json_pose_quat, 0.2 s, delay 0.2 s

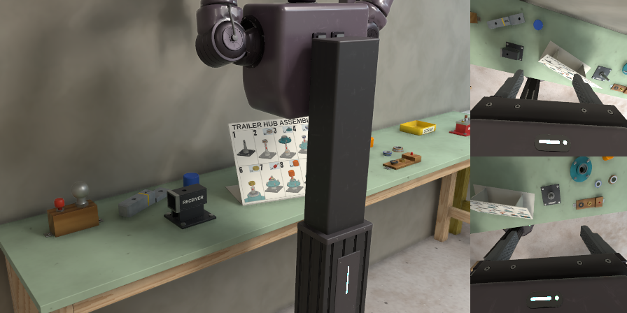R 355 -501 539, 0 0 -100, 0 -100 0, 110. L 471 -13 567, 0 0 -100, 23 -97 0, 86. Base. Camera -933 838 658, 80 -52 -31, -55 -84 0
{"right": {"position": [0.355, -0.501, 0.539], "rotation": [0.001, -1.000, 0.000, 0.001], "gripper": 0.110}, "left": {"position": [0.471, -0.013, 0.567], "rotation": [0.000, 0.993, 0.118, -0.001], "gripper": 0.086}, "base": [0.000, 0.000, 0.000]}

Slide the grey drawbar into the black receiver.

{"right": {"rotation": [0.000, -1.000, 0.000, 0.001]}, "left": {"position": [0.476, 0.032, 0.488], "rotation": [0.001, 0.963, 0.269, -0.002], "gripper": 0.075}}
